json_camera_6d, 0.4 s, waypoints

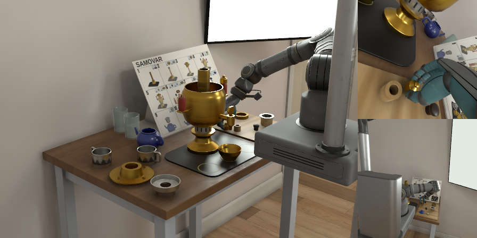R 178 24 1970, 1 94 35, -95 12 -30, 17, tips 13 25 104, 21 55 105, 5 54 105. Base. Camera 730, -1 -94 -35
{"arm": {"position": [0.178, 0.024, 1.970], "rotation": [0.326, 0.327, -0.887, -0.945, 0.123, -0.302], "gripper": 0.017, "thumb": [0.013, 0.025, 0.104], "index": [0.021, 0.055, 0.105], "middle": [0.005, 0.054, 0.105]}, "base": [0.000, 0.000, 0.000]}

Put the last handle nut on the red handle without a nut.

{"arm": {"position": [0.120, -0.082, 1.933], "rotation": [0.208, 0.341, -0.917, -0.978, 0.083, -0.191], "gripper": 0.002, "thumb": [0.014, 0.038, 0.100], "index": [0.019, 0.047, 0.103], "middle": [0.005, 0.048, 0.103]}, "base": [0.000, 0.000, 0.000]}
